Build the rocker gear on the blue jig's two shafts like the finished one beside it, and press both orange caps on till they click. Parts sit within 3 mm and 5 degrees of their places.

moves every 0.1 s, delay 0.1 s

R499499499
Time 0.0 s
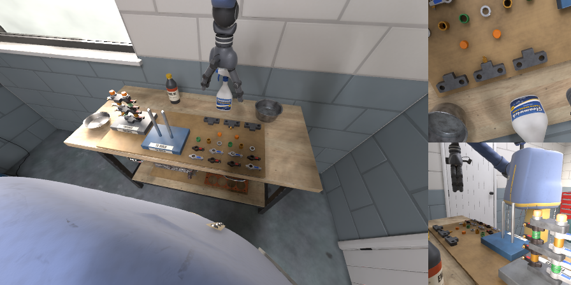C552 R505590393501600500416501554152t500408677i515590678m485590678e583478319 E533552

R501499499
R503499499 B500501502
R506499498500501500500 B499502504
R508499498 B498503505
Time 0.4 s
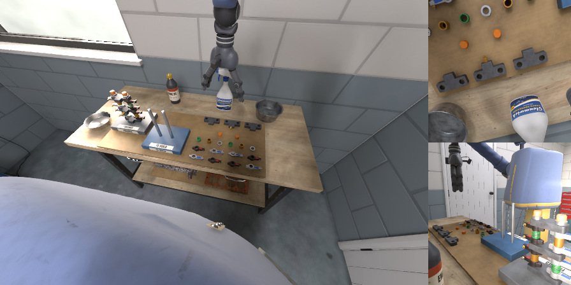C552 R506589393501600500416501554152t500408677i515590678m485590678e583478319 E533552

R511499498500501500500 B498503506
R514499497500502500500 B498504508
R518499497500502500500 B497505510
R520499497500503499500 B496506511
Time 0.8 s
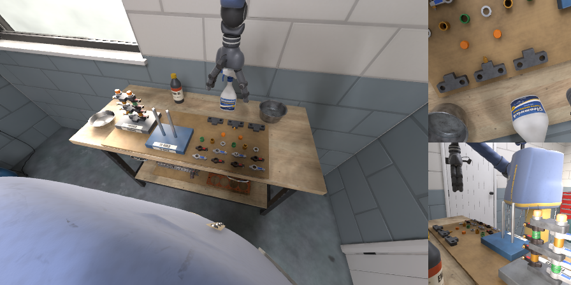C552 R512589392500600500417500556152t500408677i515590678m485590678e589478317 E533552

R521499496500503499500 B496507513
R524499496500503500500e519499492 B496508514
R527499496500503500500 B496508516
R530499495500503500500 B495509517
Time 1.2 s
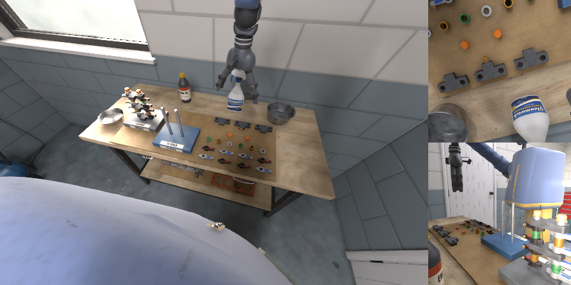C552 R522590391501600500420500560152t500408677i515590678m485590678e597478313 E533552

R531500493500504500500 B494510518
R533499492500504499500 B494510519
R534498492500504499500e523500486 B494510520
R536499491500504500500e525500484 B494511521
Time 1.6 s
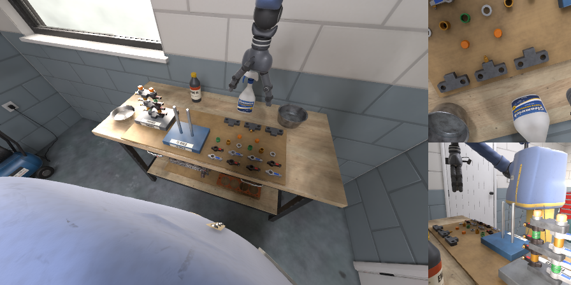C552 R537590388501600500423500564152t500408677i515590678m485590678e608478308 E533552

R537499490500504500500e526501484 B494512522
R538499489499505499500e526502483 B493512523
R538499489499505499500e526503482 B493512523
R539499487500505500500e528503480 B493512523
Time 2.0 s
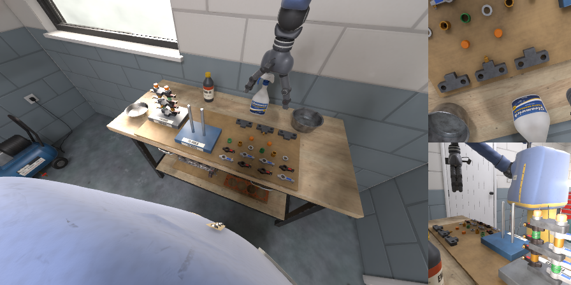C552 R554589384501600500428501569152t500408677i515590678m485590678e620477299 E533552

R540499486500505500500e528502479 B493512524
R540499485500505500500e527503478 B493513524
R539499484500505499500e525503478 B493513524
R539499484499505499500e525503477 B493513524
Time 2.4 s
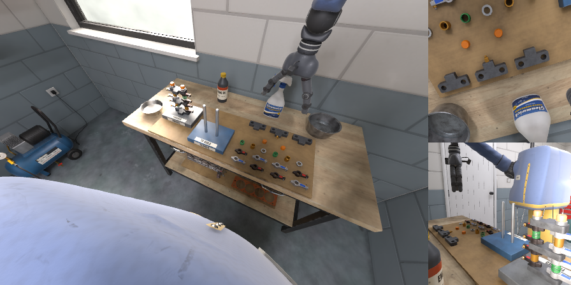C552 R572590378500600500433500575152t500408677i515590678m485590678e632478289 E533552

R539499483499505500500e524504476 B492513525
R539499482500505500500e524504475 B492512524
R538499481500505499500e523504475 B493512524
R537498481500504499500e521504476 B493512523
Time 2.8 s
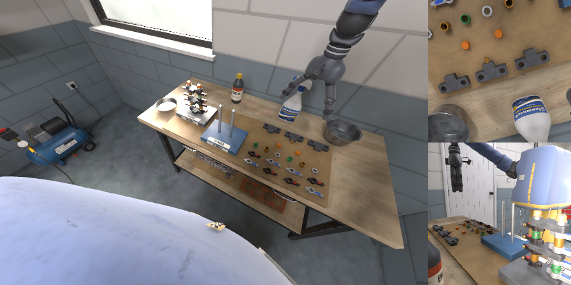C552 R590590370500600500439500579152t500408677i515590678m485590678e643479277 E533552

R535500482499504499500e519505476 B493512523
R534498482500505500500e518504475 B494512522
R532498482500505500500e518504475 B494511521
R531499481500504500500e517504476 B494511521
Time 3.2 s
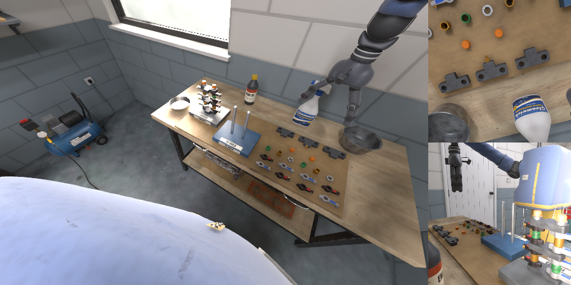C552 R606589363500600500445500584152t500408677i515590678m485590678e652480266 E533552

R529499481499504499500 B494511520
R527498482499504499500 B494510518
R524499484500503499500 B495509517
R523499484500503500500 B495508516
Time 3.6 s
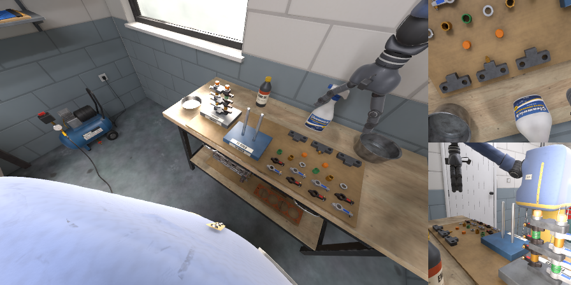C552 R619590355501600499450501587152t500408677i515590678m485590678e658482255 E533552

R522499485500503500500e509503481 B495508515
R518498486500503500500 B496507514
R515498488500502499500 B497506512
R514499489500502499500 B497506511
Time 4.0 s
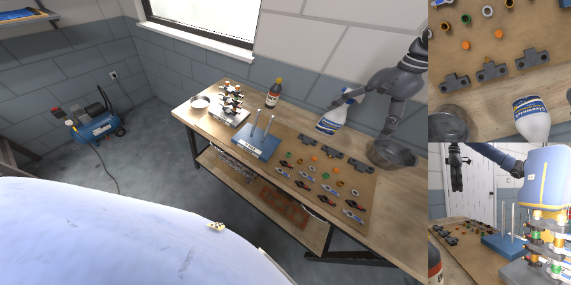C552 R628589349500600500454500589152t500408677i515590678m485590678e662483247 E533552

R512499490500502500500 B497505509
R509499492499502500500 B498504507
R507499493 B499503506
R504499496 B499502504
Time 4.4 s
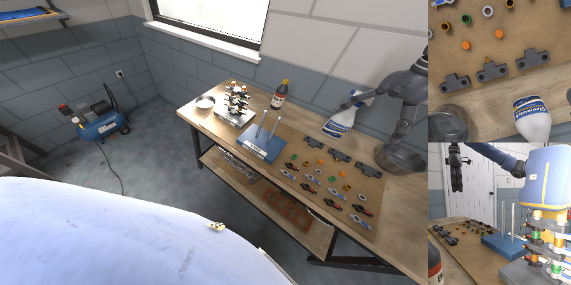C552 R634590345500600499456501590152t500408677i515590678m485590678e665484242 E533552

R501498498 B499501503
hold
R498498499
hold
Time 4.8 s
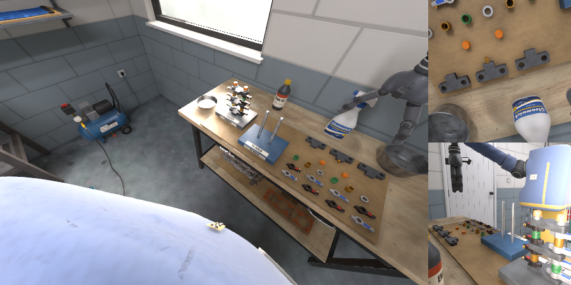C552 R635590344500600499456501590152t500408677i515590678m485590678e665484241 E533552

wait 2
E490499
E466495
E433491
E401486
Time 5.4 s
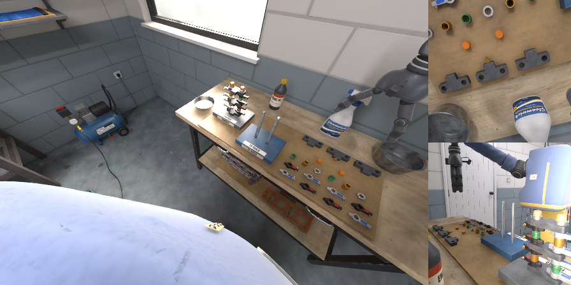C552 R630590350500600499452501588152t500408677i515590678m485590678e664484249 E530552

E379483
E372482
E382484
E408488
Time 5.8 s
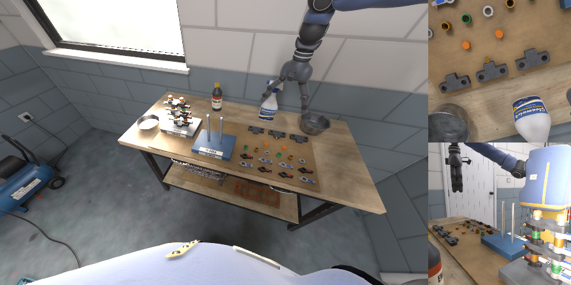C548 R562591396501600499418501557152t500408677i515590678m485590678e639486322 E504548

E444493
hold
hold
hold
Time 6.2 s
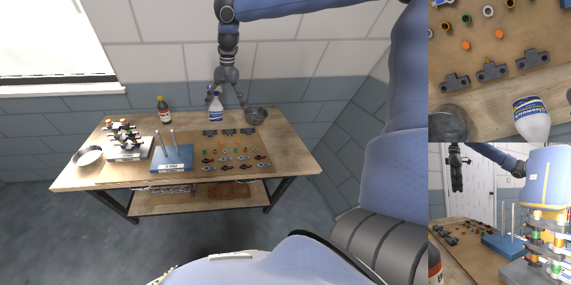C546 R508592408501600500404501528152t500408677i515590678m485590678e604486361 E485545

hold
hold
hold
R504504501500499500500t500504500i500496500m500496500e501497498
R509510504500498500500t500512500i500488500m500488500e502493495
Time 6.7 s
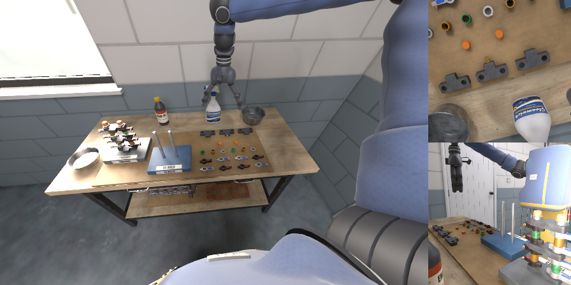C546 R506592408501600500404501527152t500408677i515590678m485590678e602486362 E485545

R516518508500496500500e507502498
R522525512500495500500t500510499i500490499m500490499e513514502
R526530515501494500500t500507499i500490499m500490499e517520503
R528532515501494500500t500507500i500489500m500489500e517521503
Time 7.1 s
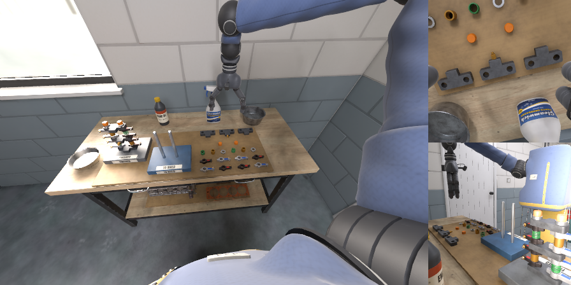C546 R514601413501600499402501521131t500422677i515576678m485576678e605487361 E485545

R528532515501494500500t500506500i500495500m500495500e518527505
R528532515501493500500t500507500i500494500m500494500
R528532515501493500500t500507500
R528532515501494500500t500501501i500495501m500495501
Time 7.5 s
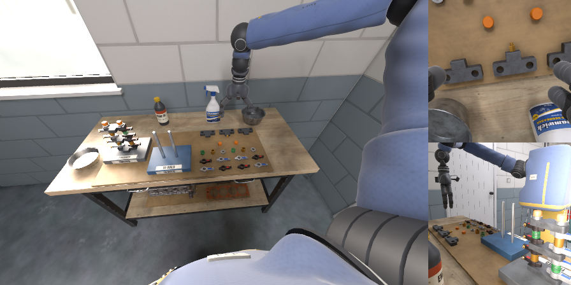C546 R527616420501600500401501511114t500431677i515567678m485567678e612497362 E485545

R527532515501494500500t500499500i500498500m500498500
R528532515501494500500t500502500
R528532515501493500500t500507500i500494500m500494500
R527532515501493500500t500503500i500501500m500501500e513532504
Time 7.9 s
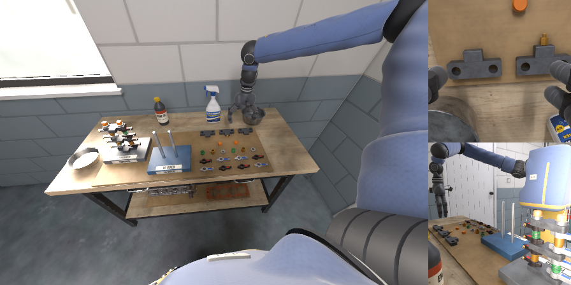C546 R539631428500600500400500501108t500433677i515563678m485563678e618506363 E485545

R523533513500494500500i500501500m500501500e515538504
R519532510501495500500i500503500m500503500
R513524506501496500500
R506514503501497500500
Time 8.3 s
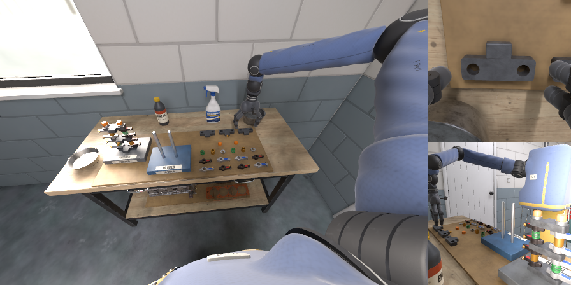C546 R549646433500600499400500492106t500435677i515563678m485563678e623518364 E485545

R501505500
R500500499
hold
R500499499
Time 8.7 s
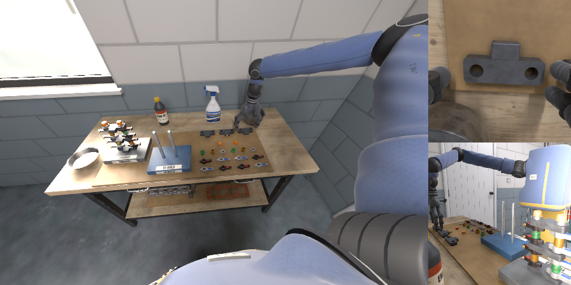C546 R550649434500600500400500490107t500435677i515564678m485564678e624521365 E485545

hold
hold
R499497498
R498496497
hold
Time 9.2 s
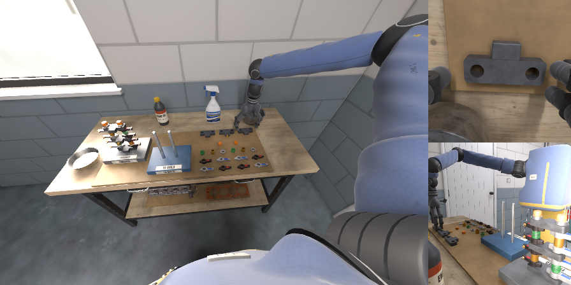C546 R550649434500600500400500490107t500435677i515564678m485564678e624521364 E485545

hold
hold
R498504499
R497509499500499500500
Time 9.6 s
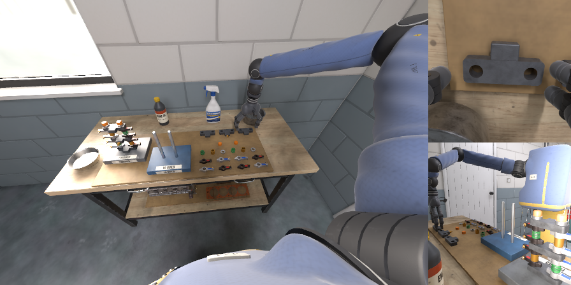C546 R549648434500600500400500490107t500435677i515564678m485564678e624521364 E485545

R498511498
R499510498
R499509499
R499507499
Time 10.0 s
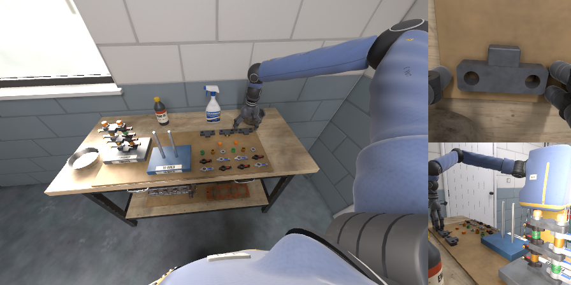C546 R549654434500600500401500490107t500435677i515564678m485564678e623523366 E485545

R499504499e500509502
Re500508502
hold
hold
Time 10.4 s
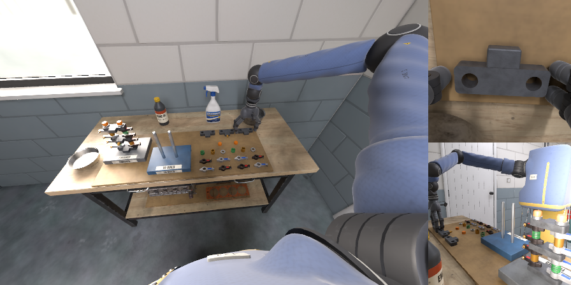C546 R549655434499600500401499490107t500435677i515564678m485564678e623526366 E485545

R499498498t500500499
R499495498t500506500i500496500m500496500
Ri500495500m500495500
Rt500500501i500495500
Rt500498500i500499500m500499500
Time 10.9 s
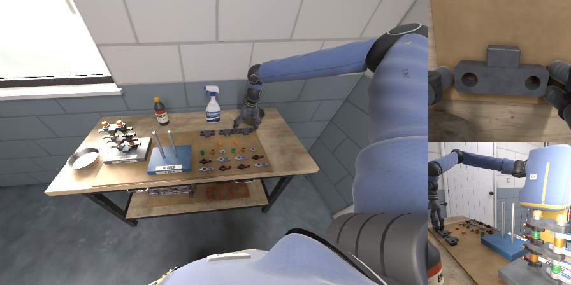C546 R549655434500600500401500489100t500439677i515562678m485561678e623525366 E485545

Rt500506500i500494500m500494500
R500498499t500518499i500487500m500487500
Rt500524498i500482499m500482499
hold
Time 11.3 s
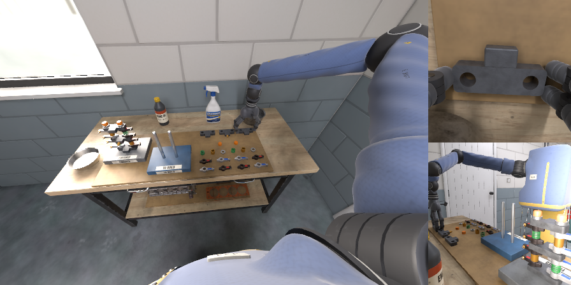C546 R549654434500600500401500490096t500440677i515559678m485559678e623525366 E485545

Rt500524498i500480499m500480499
hold
Rt500522498i500482499m500482499
Rt500520498i500484499m500484499
Rt500518499i500485500m500485500
R499496499t500516500i500487500m500487500
R499489499t500515500i500488500m500488500
R498480498
R493467495t500516499
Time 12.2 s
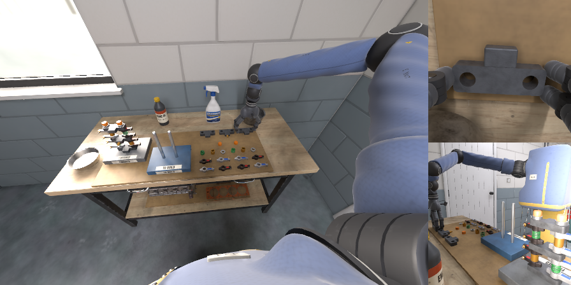C546 R549653434500600500401500490095t500440677i515558678m485558678e624525365 E485545

R485458491e495482498
R470458485e487480502
R457465479e480483507
R450470476e476486510
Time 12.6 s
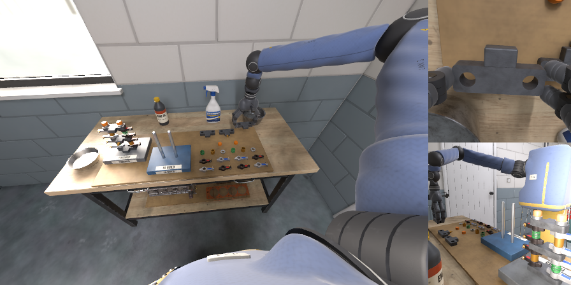C546 R542638430500600501401500490095t500440677i515558678m485558678e622517364 E485545

R450471477e474486510
R451471477e473486510
R451471475e472486509
R451471475e469479507
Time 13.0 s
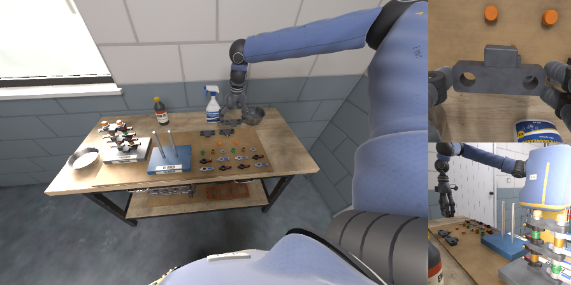C546 R521626421500600501401500490095t500441677i515558678m485558678e612510368 E485545

R451471476e464470504
R450470476e463471503
R451471476e466480504
R451470476e466483504
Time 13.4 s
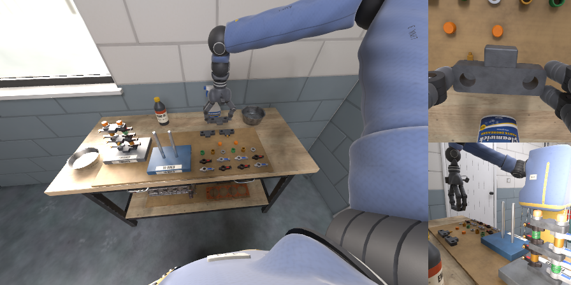C546 R500614410500600501401500490095t500441677i515558678m485558678e597497370 E485545

R452471476e461471498
R451473476e458470496
R450473475e460479498
R449478474e460488501
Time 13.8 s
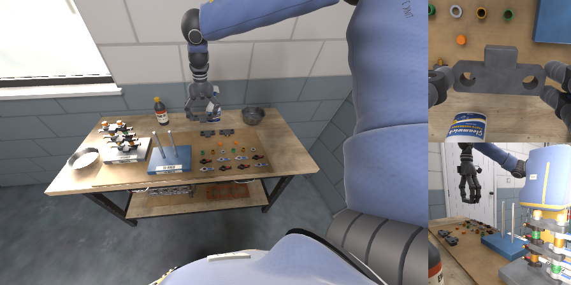C546 R479603400500600501401500490095t500441677i515558678m485558678e579486369 E485545

R448483475e458492502
R447488474499501500500e456496503
R446492474e455498502
R450495475e457500501
